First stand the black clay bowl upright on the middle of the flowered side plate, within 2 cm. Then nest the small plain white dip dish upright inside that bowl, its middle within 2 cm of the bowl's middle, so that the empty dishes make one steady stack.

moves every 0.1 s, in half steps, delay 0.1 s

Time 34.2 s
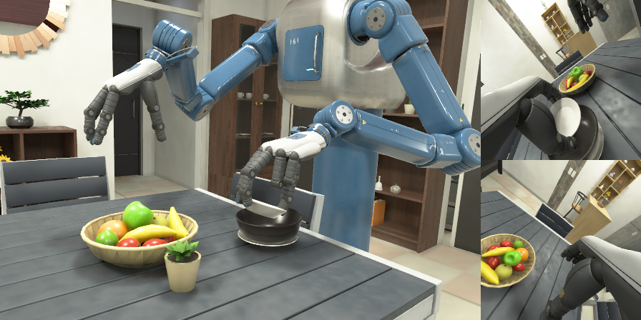C509 R434520471500600500422500438136t521485675i530648677m506649678r482650673l460647646e459499596 L519554448474594479573534559099t521491676i534371678m509370678r485439579l469441572e662527510

L499522503
L501514502
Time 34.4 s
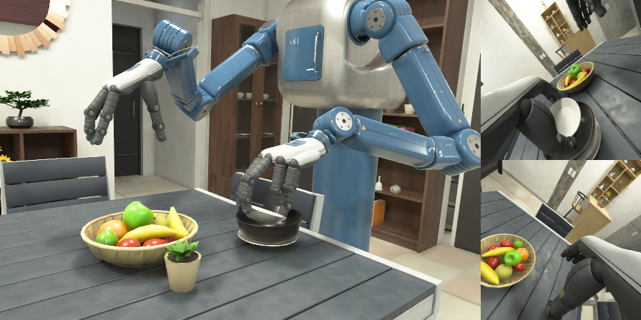C509 R435520471500600500422500438136t521485675i530648677m506649678r482650673l460647646e459499596 L518558448474594479573534559099t521491676i534371678m509370678r485439579l469441572e662528512

L502504504
hold
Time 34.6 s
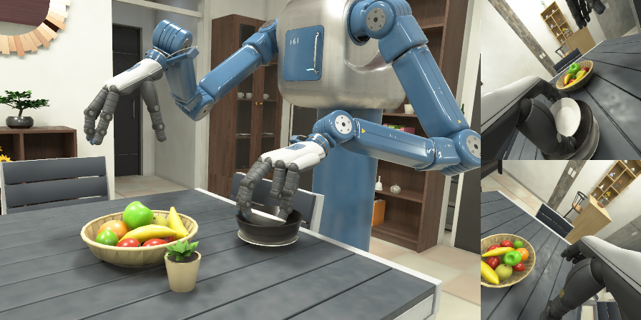C509 R434521471500600500422500438136t521485675i530648677m506649678r482650673l460647646e459499596 L519559448474594479573534559099t521491676i534371678m509370678r485439579l469441572e662528512

hold
L499496503
hold
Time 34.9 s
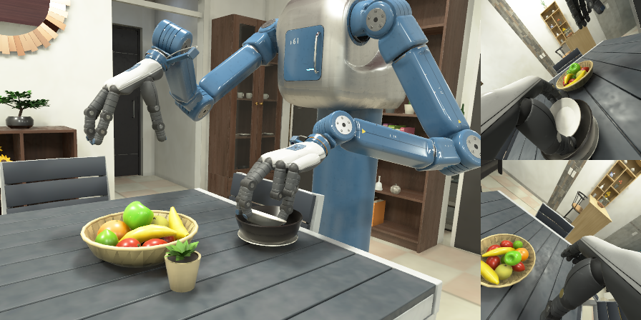C509 R435520471500600500422500438136t521485675i530648677m506649678r482650673l460647646e459499596 L519559448474594479573534559099t521491676i534371678m509370678r485439579l469441572e663528513

hold
L501500502t501486500i499507500m500507500
L501502502t500499500i500501500m500501500
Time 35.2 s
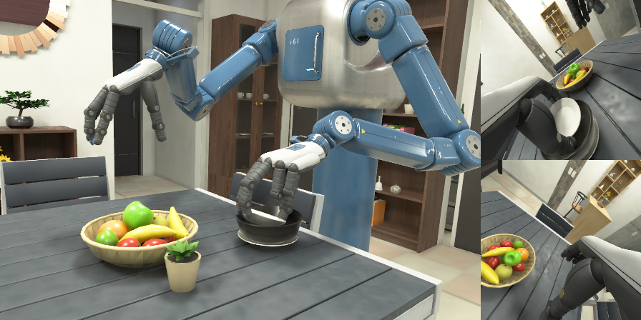C509 R434520471500600500422500438136t521485675i530648677m506649678r482650673l460647646e459499596 L518560448474594479573534559099t521491676i534371678m509370678r485439579l469441572e662528513

Lt500501500i500499500m500499500
hold
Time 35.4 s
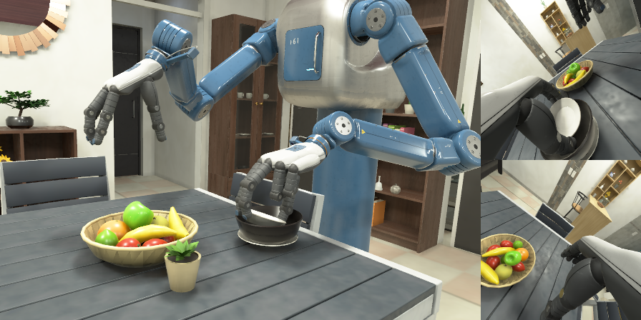C509 R434520471500600500422500438136t521485675i530648677m506649678r482650673l460647646e459499596 L518560448474594479573534559101t521492676i534370678m509370678r485439579l469441572e662528513

Lt500499500i500499500m500499500
L502494504t500501500i500499500m500499500
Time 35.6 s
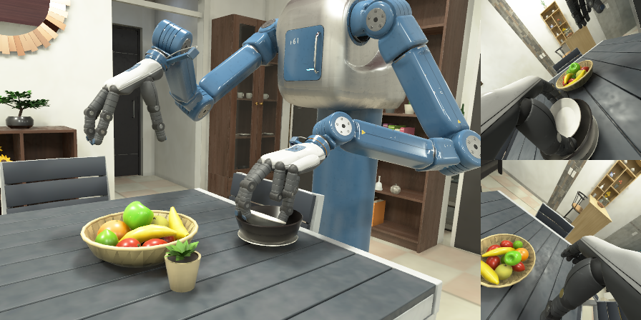C509 R434520471500600500422500438136t521485675i530648677m506649678r482650673l460647646e459499596 L518560448473594479573534559103t521494676i534369678m509369678r485439579l469441572e662528513

L505478506t500505500i500495500m500495500r500500501l500500501
L510460511t500512500i499493500m500491500r500500504l500501502
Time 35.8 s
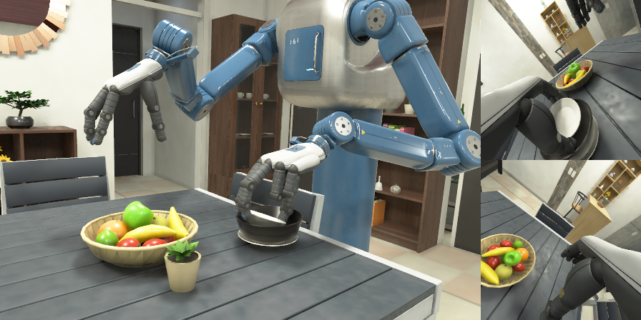C509 R434520471500600500422500438136t521485675i530648677m506649678r482650673l460647646e459499596 L518560448474594479573534559104t521493676i534368678m509368678r485439579l469441572e662528513

L513440513t500513500i499493500m500494500r500501506l501503507
L515428513t500506500i500498500m500499500r500502505l501502504
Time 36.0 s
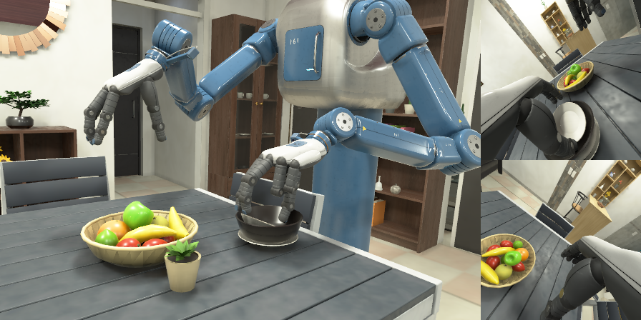C509 R434521471500600500422500438136t521485675i530648677m506649678r482650673l460647646e459499596 L519556449473594479573534559114t521499677i534364678m509363678r485439581l468441573e663528512

L512418510t500501500i500501500m500502500r501505506l501502507
L506412508t500498500i500503500m500503500r500503506l501501506
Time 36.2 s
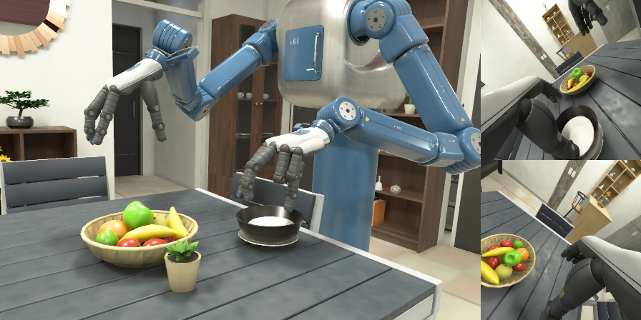C509 R435520471500600500422500438136t521485675i530648677m506649678r482650673l460647646e459499596 L521549450473594478573535559124t521506677i534361678m509361678r486440585l469443578e665526511

L502412504t500498500i500502500r500502505l501501506
L500416504r500500503
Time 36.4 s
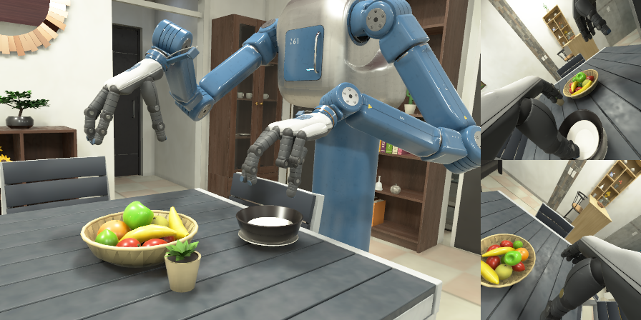C509 R435520471500600500422500438136t521485675i530648677m506649678r482650673l460647646e459499596 L522540451473594478573535559121t521504677i534363678m509362678r486444589l469444582e665525508

L499426503r500499502
L501442502r500499502e484486459
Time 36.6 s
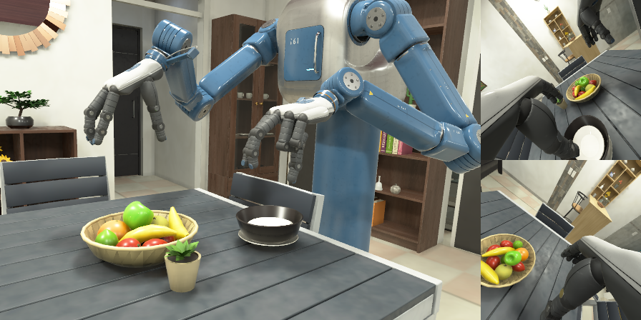C509 R434521471500600500422500438136t521485675i530648677m506649678r482650673l460647646e459499596 L522531451473594478573535559118t521503677i534364678m509363678r486444592l470445584e663524503

L501466502
hold
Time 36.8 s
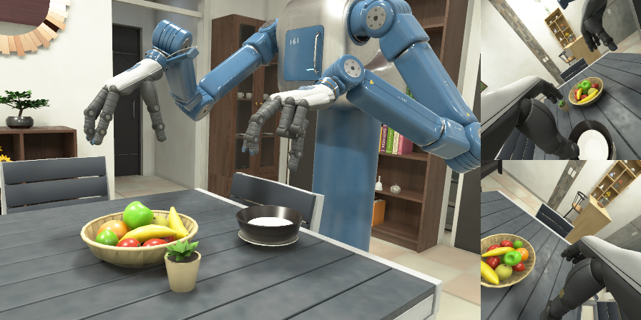C509 R434521471500600500422500438136t521485675i530648677m506649678r482650673l460647646e459499596 L522525451473594478573534559118t521503677i534364678m509363678r486443593l470445585e662522499

hold
hold
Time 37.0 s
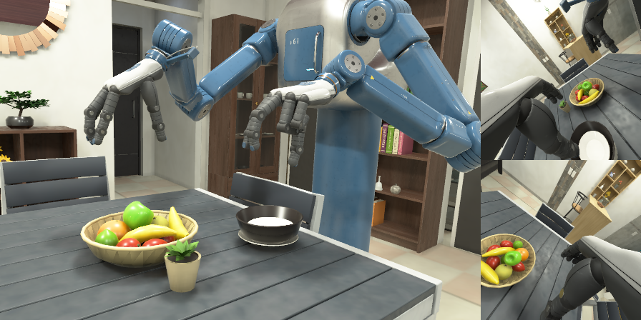C509 R435520471500600500422500438136t521485675i530648677m506649678r482650673l460647646e459499596 L522523451473594479573534559118t521503677i534364678m509364678r486443594l470445585e661522498

hold
hold
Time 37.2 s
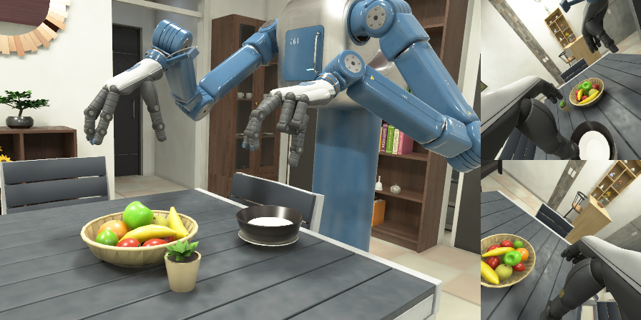C509 R435520471500600500422500438136t521485675i530648677m506649678r482650673l460647646e459499596 L522523451473594479573534559118t521503677i534364678m509364678r486443594l470445585e661522498

hold
hold
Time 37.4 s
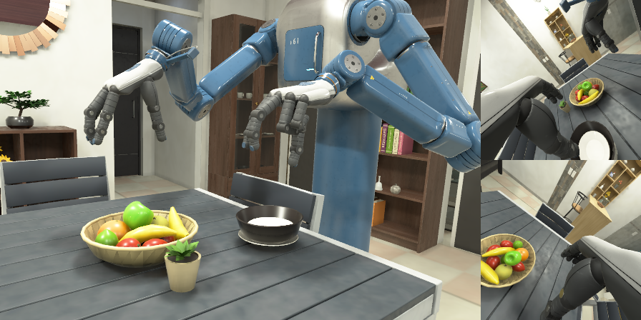C509 R434520471500600500422500438136t521485675i530648677m506649678r482650673l460647646e459499596 L522523451473594479573534559118t521503677i534364678m509364678r486443594l470445585e661522498

hold
hold
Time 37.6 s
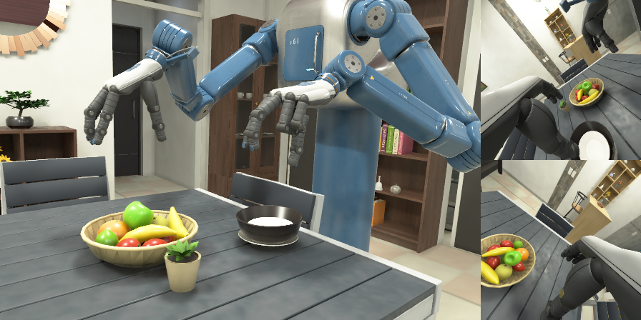C509 R434520471500600500422500438136t521485675i530648677m506649678r482650673l460647646e459499596 L522523451473594479573534559118t521503677i534364678m509364678r486443594l470445585e661522498

done
